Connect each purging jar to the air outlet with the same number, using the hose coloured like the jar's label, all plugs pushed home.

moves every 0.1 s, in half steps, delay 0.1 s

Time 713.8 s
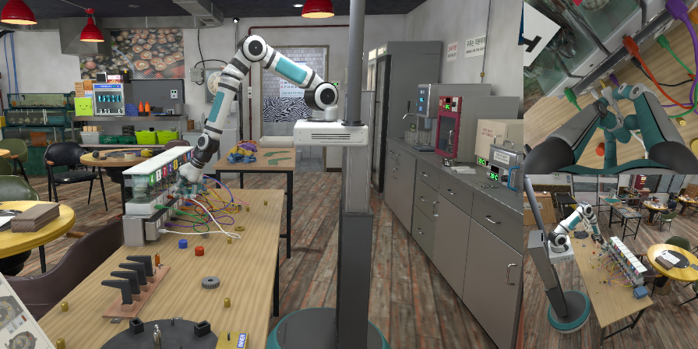C512 R412610652448585507584553489039t500528600i514499645m516522608r484522608l487499644e491464663

R467520502498488501500
hold
hold
hold
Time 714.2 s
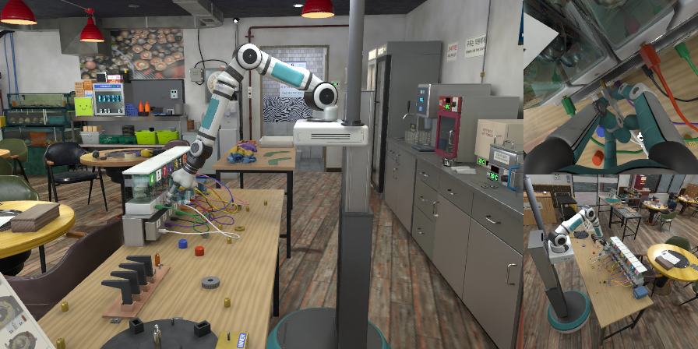C512 R406614652448585503585553495039t500528600i514499645m516522608r484522608l487499644e486471664

hold
hold
R501498502
R501498502
R501498502
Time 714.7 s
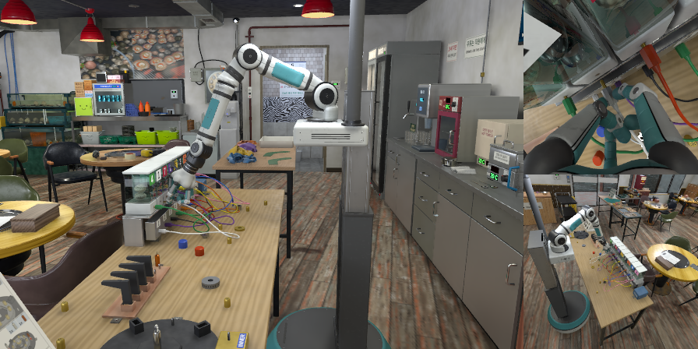C512 R406614652447585503585553495039t500528600i514499645m516522608r484522608l487499644e486471664

hold
hold
R499496503
R494496502
R492496502
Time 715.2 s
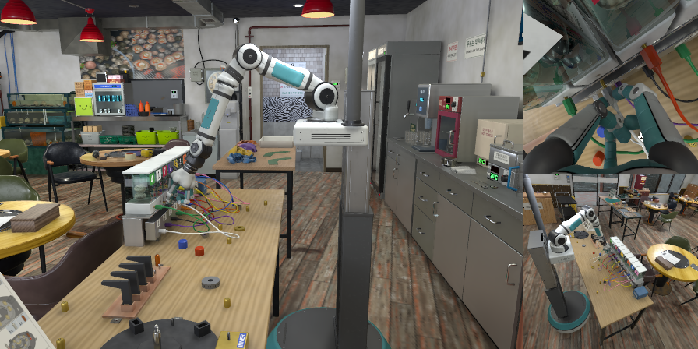C512 R405614652447585503585553495039t500528600i514499645m516522608r484522608l487499644e486471665

R492498502
R495498504
R497498503501500502500
R497496503501500510500
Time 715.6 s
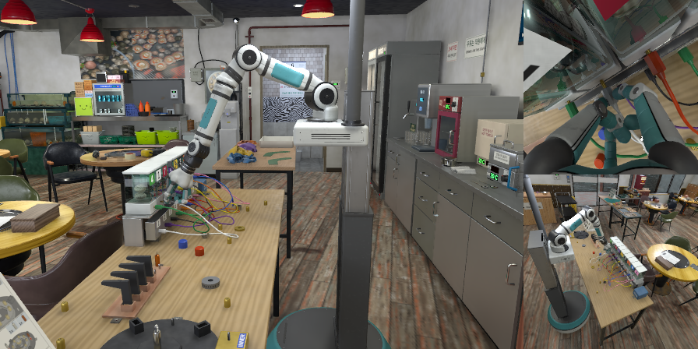C512 R403614652447585503585553495039t500528600i514499645m516522608r484522608l487499644e485472665

R497496503501500516500
R498496501500500513500
R496496501500500506500
R494496502
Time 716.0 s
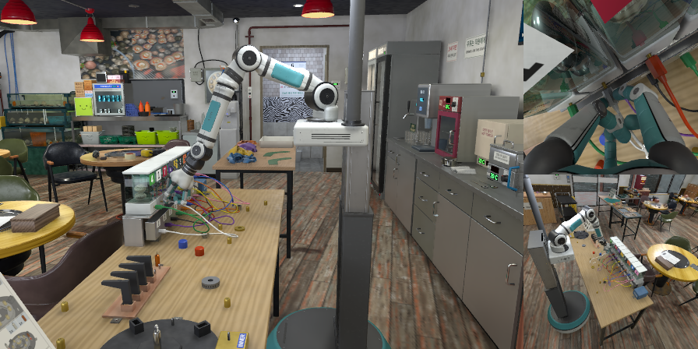C512 R402614652440580503580560495039t500528600i514500644m516522608r484522608l487500644e485473664

R492496502
hold
hold
R492496502
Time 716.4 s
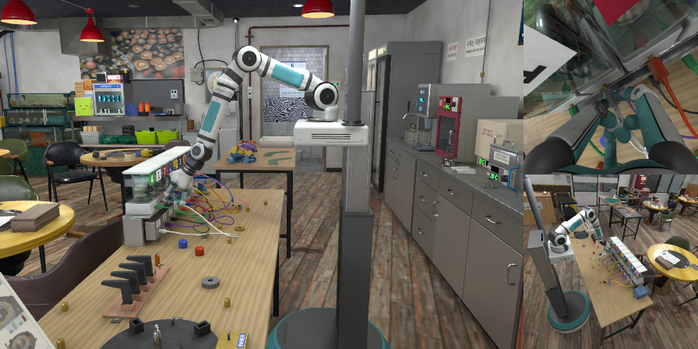C512 R401614652440580503580560496039t500528600i514502644m516522608r484522608l487501643e485473664

R490496503
R489496504
R489496504
R486496502
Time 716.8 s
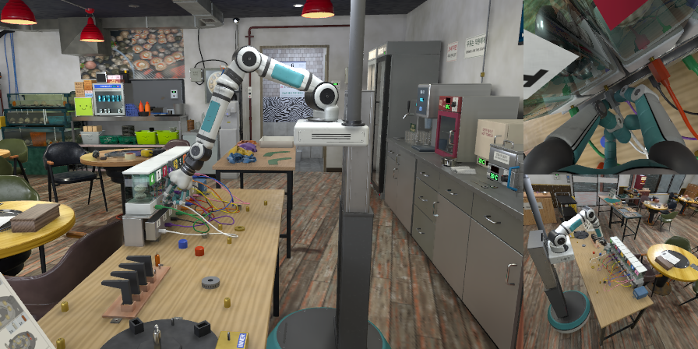C512 R401614653440580503580560496039t500528600i514504643m516522608r484522608l487503643e485474664

R486496502
hold
hold
hold
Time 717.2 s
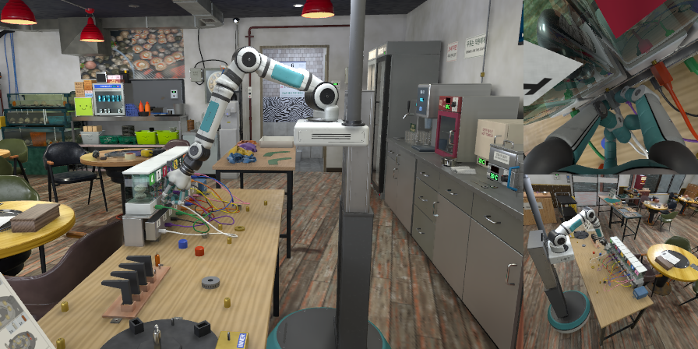C512 R399614653440580503580560496039t500528600i514504643m516522608r484522608l488504642e485474664

Ri502497499l498497499
Ri509497500l491497500
hold
Ri509497499l491498499
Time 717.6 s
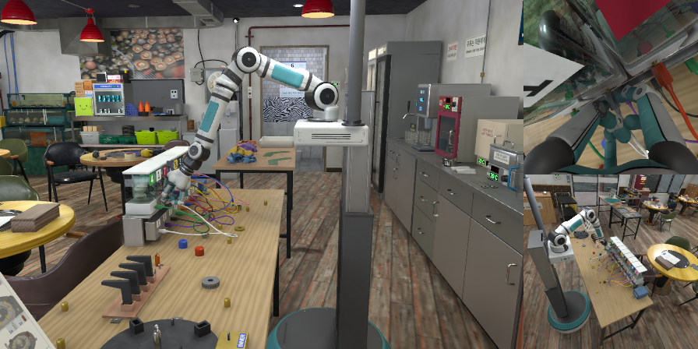C512 R398613653440580503580560496039t500528600i518503642m516522608r484522608l483502642e484474665

Ri506495501l494495502
Ri500494503l499494503
Ri496495503l503495503
Ri495497502l504497503
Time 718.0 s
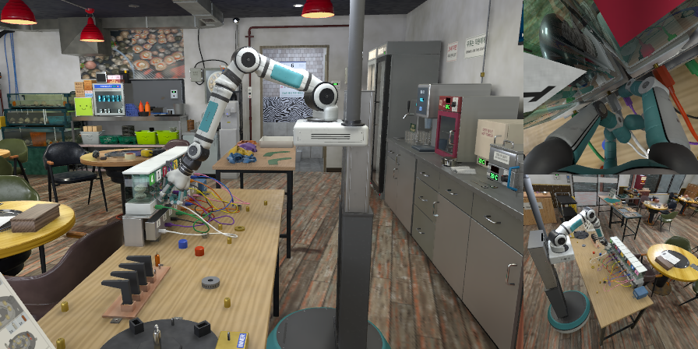C512 R398613653440580503580560496039t500528600i524498643m516522608r484522608l477497643e484474664

Ri497498502
Ri498499501
Ri499499501
Ri499499501l500499500
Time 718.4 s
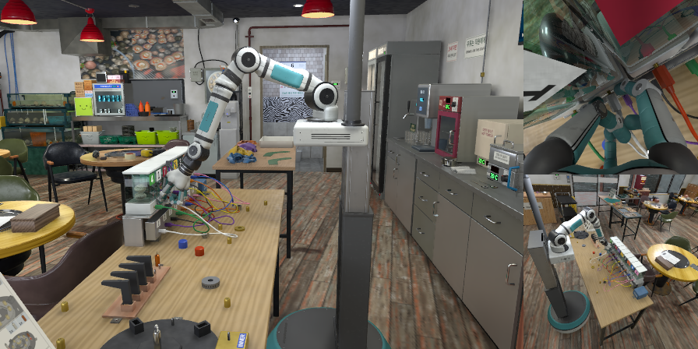C512 R398613653440580503580560496039t500528600i519495647m516522608r484522608l481494646e485474664

Ri499499500
Ri499498500
R509484501499504503500i500498500
R521460500500512506500i500497500
R531444499502514512500i501500500
R535442500502508520500
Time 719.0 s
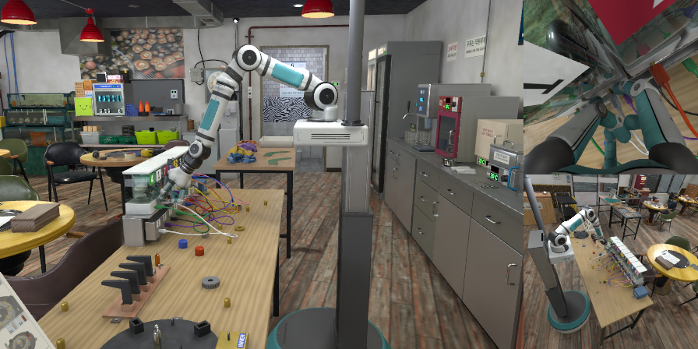C512 R400610653438579506578562492039t500528600i519493647m516522608r484522608l480494646e486471664

R535444500502498520500
R534444500501488510500i500501500
R523456501501486502500
R511480503
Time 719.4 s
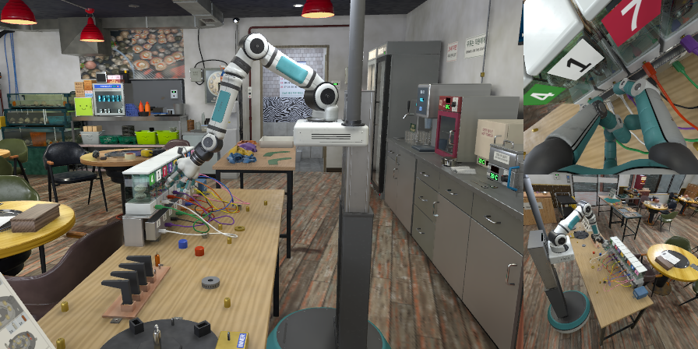C512 R407597652430571506570571494039t500528600i519493647m516522608r484522608l480494646e493460663

R505496503
hold
hold
hold
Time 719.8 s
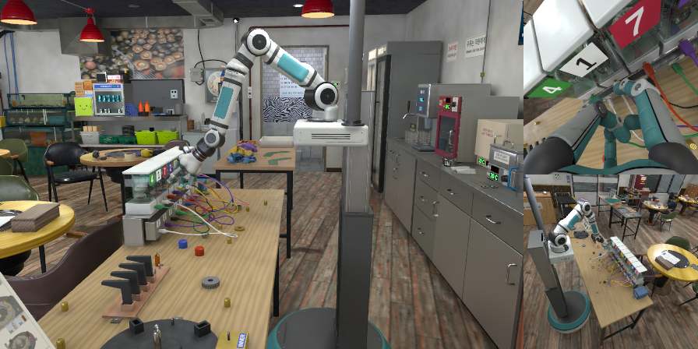C512 R408595652430571504571570496039t500528600i519494647m516522608r484522608l480494646e494458664

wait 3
Rt500490521i504499500m495493503r505494503l496499500
Rt500477536
Rt500480527m495493502r505494503
Rt500480520m494494502r506494502
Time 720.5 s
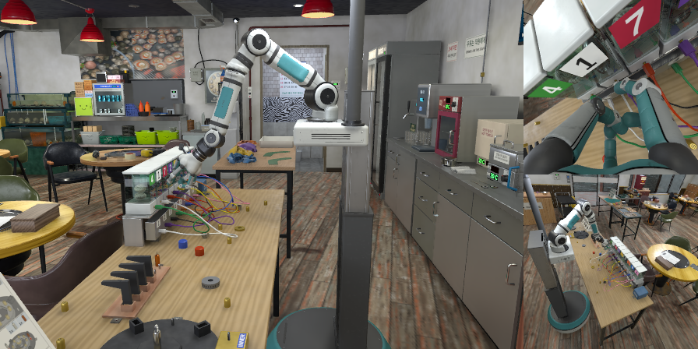C512 R408595652430571504571570496030t500523614i522493646m515518613r485518613l478493646e494458664

Rt500479512m494493502r505493502
Rt500477512m495493501r505493501
Rt500475511m495493501r505493501
Rt500483507m495494501r505493501
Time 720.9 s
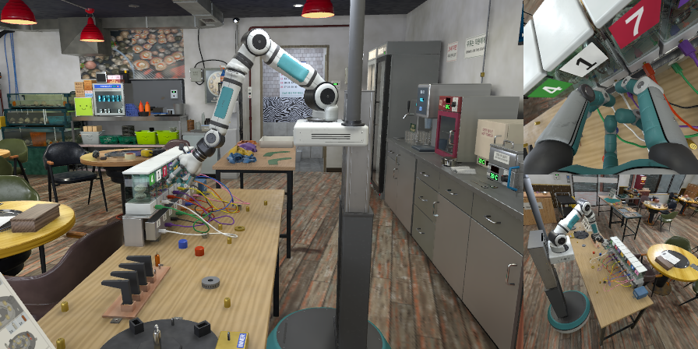C512 R408595652430571504571570496007t500490641i523493647m507510615r492510614l477492646e494458664

Rt500490504m496496503r504495502
Rm497498504r504498503
Rm497500505r503500504
Rt500499500m498501505r503501505
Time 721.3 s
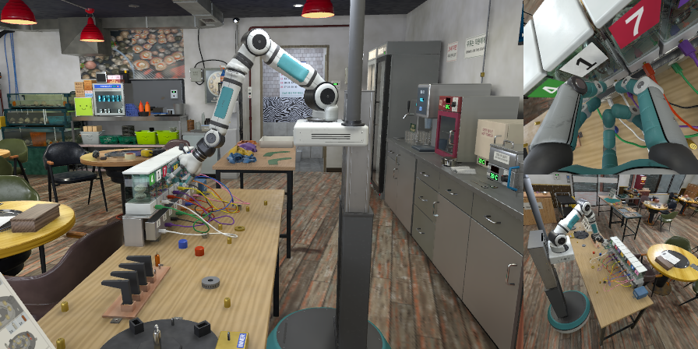C512 R408595652430571504571570496012t500476647i523493647m507506622r493506621l477492646e494458664

R503498497m499502505r502501505
R509498474501504504500m499502506r501501505
R511500448500508508500m500502505r501502505
R505504427500510515500m500502505r500502505
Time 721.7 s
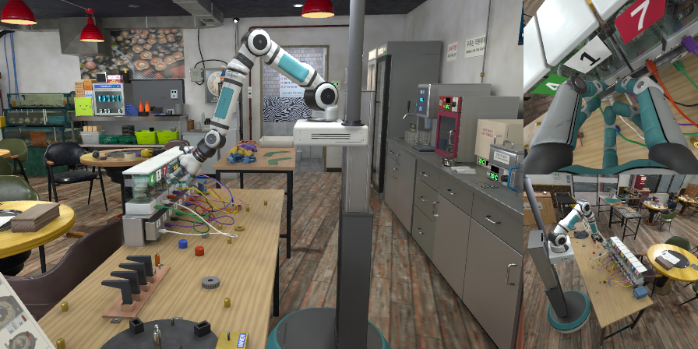C512 R409595648428570506569572495014t500475647i523493647m507508628r493507627l477492646e495459662

R493508423502510520500m501503506r500502505
R487516443501506518500m501503505r499502505
R485526471501500510500m501503505r499503505
R484538490499494504500m502503505r498503505
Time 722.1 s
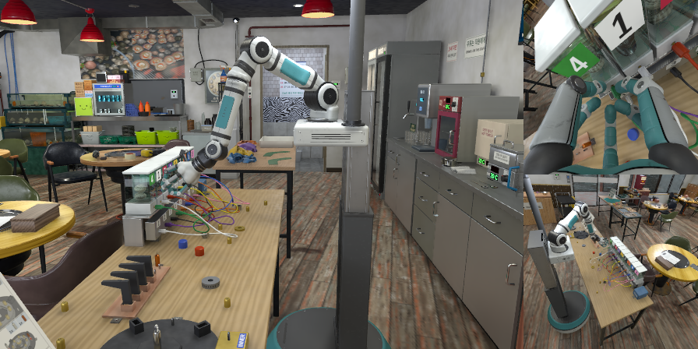C512 R407598634421560511560580492018t500475647i523493647m508511635r492510634l477492646e495466649

R487544498498490501500m502503505r498503505
R494530500500492500500m502503505r498503505
Rm502504505r497503505
Rm503504505r497504505
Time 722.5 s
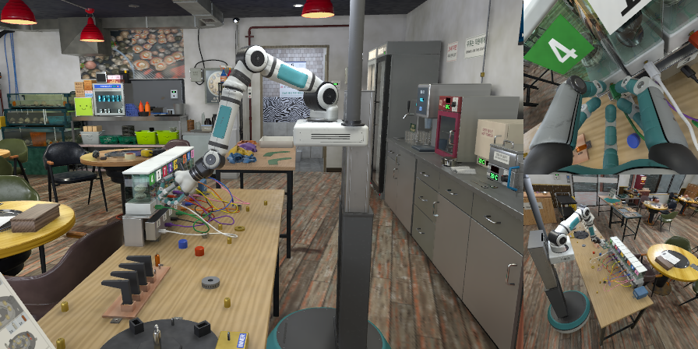C512 R404605633420560507560580495025t500475647i523493647m511516642r489515641l477492646e491475648

Rm503504505r497504505
R501500504r497504504
R497518505
R495536504499502498500
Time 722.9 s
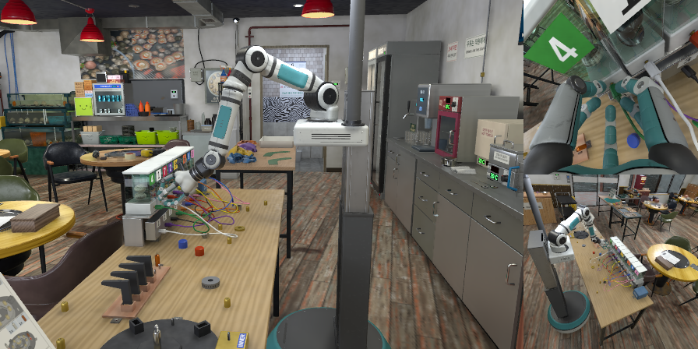C512 R404606633420560507560580495032t500475647i523493647m514520647r486519646l477492646e491475648

R492540502
R494532502
R499518503
hold
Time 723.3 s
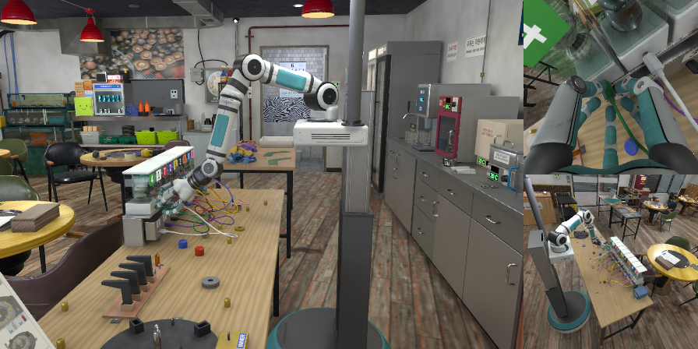C512 R402614633421561507560580495033t500475647i523493647m514520647r486520646l477492646e488482648

hold
hold
Ri491503500m495492500r506493500l509503500
Ri485505494m490487493r509488495l515505495
Ri484505493m490486492r510487493l515505494
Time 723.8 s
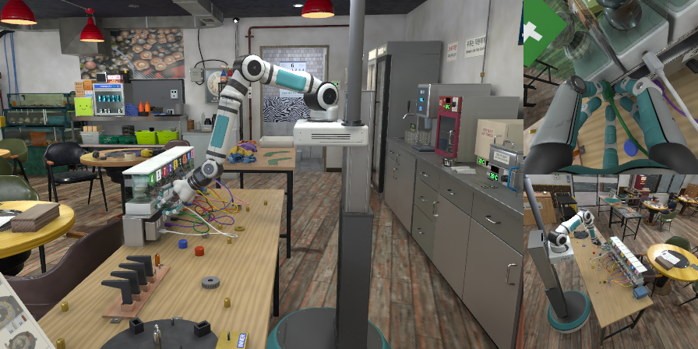C512 R402615633421561507560580495024t500475647i517495646m510514646r490515646l483495646e488483647

Ri483505491m489485490r510486491l516505491
Ri483505489m491487491r509487491l517505489
Ri483506488m490487490r510488490l517506488
Rr510489490
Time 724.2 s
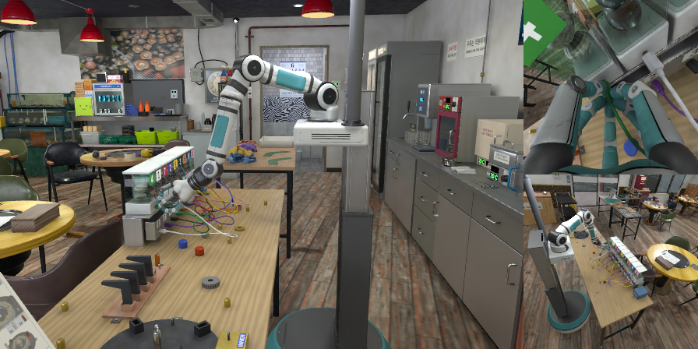C512 R402615633421561507560580495012t500476647i513494644m506506642r493507642l486494644e488483648

Rm490490490l517507488
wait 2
R495498504
R489498504501498502500
R485496505
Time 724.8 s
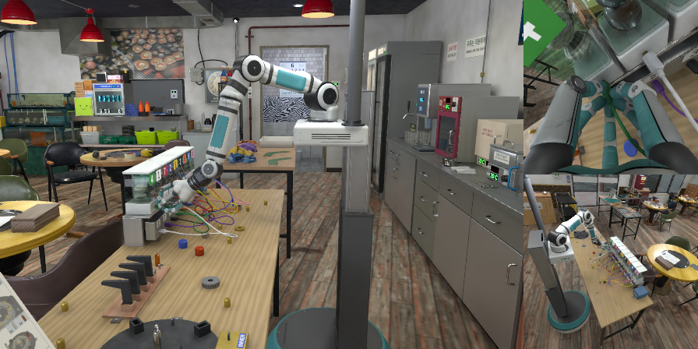C512 R402615633420560507560580495011t500476647i512495643m505506641r494506641l486495644e488483648

R478496505
R474496504
R471496503
R468496504
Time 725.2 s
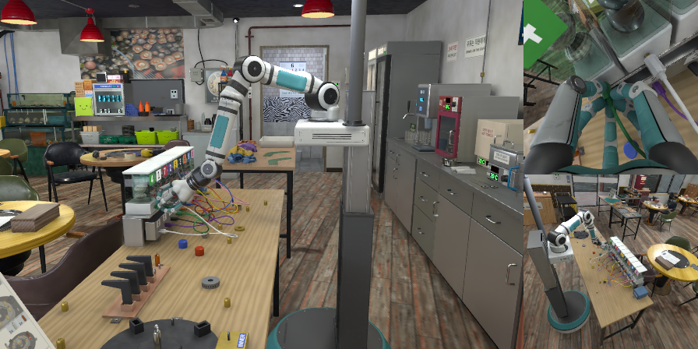C512 R401615633421560507560580496012t500476647i512496642m505507641r494508642l486496643e487484648

R464496505
hold
hold
hold
R482492501
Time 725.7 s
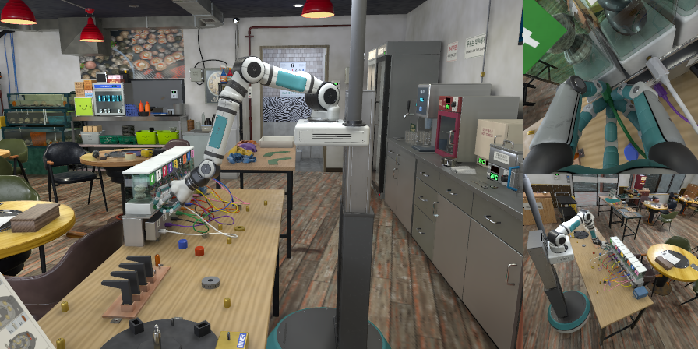C512 R400615633421561507561579496014t500476647i512498642m505508641r494509642l486498643e487485649

R490492501
R498492501
R504492501
hold
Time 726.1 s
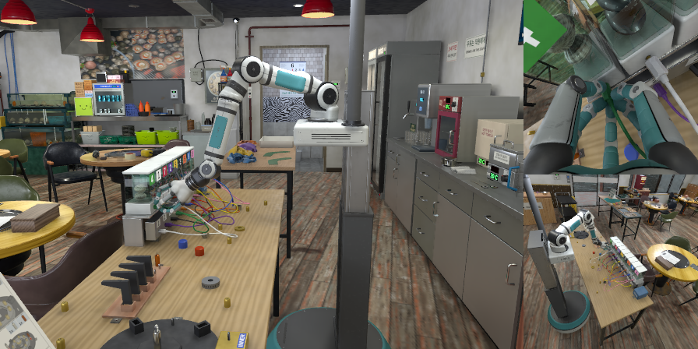C512 R400615633420560507560580495014t500476647i512497642m505508642r494509642l486497643e487484648

R503494501
hold
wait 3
R502490499
hold
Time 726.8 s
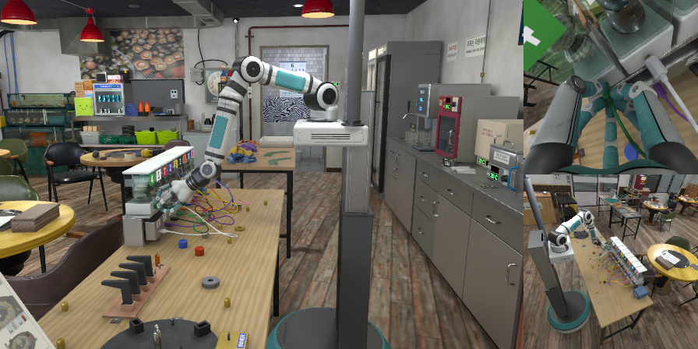C512 R400615633420560507560580495013t500476647i512496643m505507642r494508642l486496643e487484648

hold
Ri501500498m501502499r499502498l500500497
Ri509497500m505507500r495507500l491497500
Rm505507500r494507500l491497499
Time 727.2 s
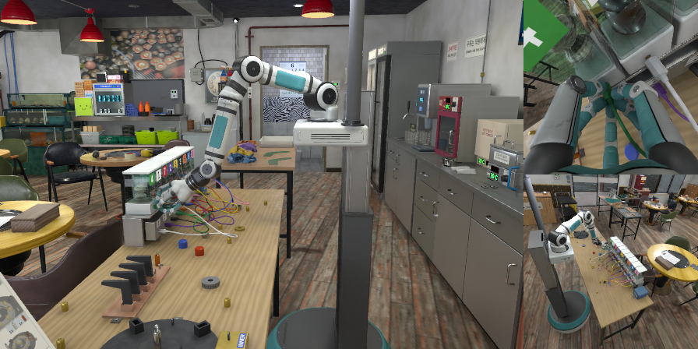C512 R400614633420560507560580495018t500476647i515496642m508511642r493512642l485496642e487483648

Ri508495499m506507499r494507499l492496499
Ri508497499m506507499r494507499l492497500
Ri505498501m507509501r495506501l496498502
Ri502500503m503505504r497503503l499499504
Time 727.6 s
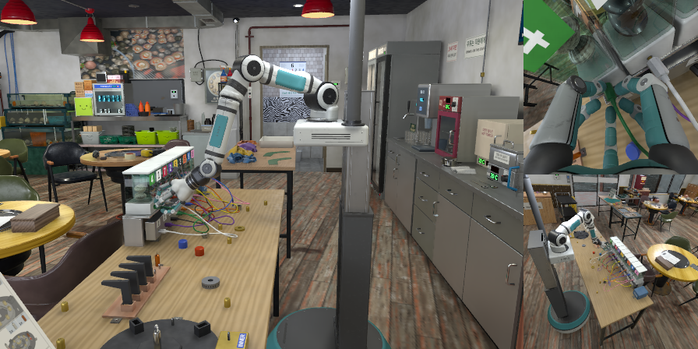C512 R400614633420560507560580495031t500475647i524492641m514518641r487518641l476493642e488483648

Ri498501503m500500503r500500503l502500503
Ri498501503m498498503r501499503l502500502
Rm498498502r501499503
Rl501500501
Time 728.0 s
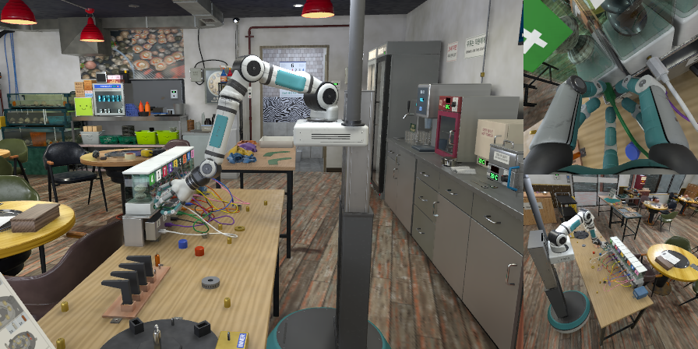C512 R400614633420560507560580495034t500475647i524492646m515520646r485520646l476492646e487483648

hold
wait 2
R503500501
hold
hold
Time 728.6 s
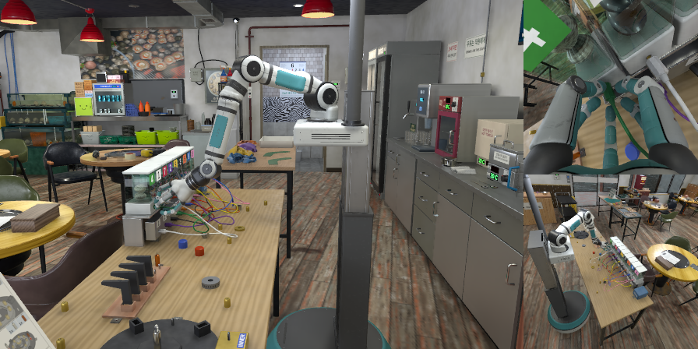C512 R400614633420560507560580495033t500475647i523492646m514520647r486520647l477492646e487483648

hold
R509470501498506501500
R515446502498510501500
R517440507500508500500
R517450520500506500500
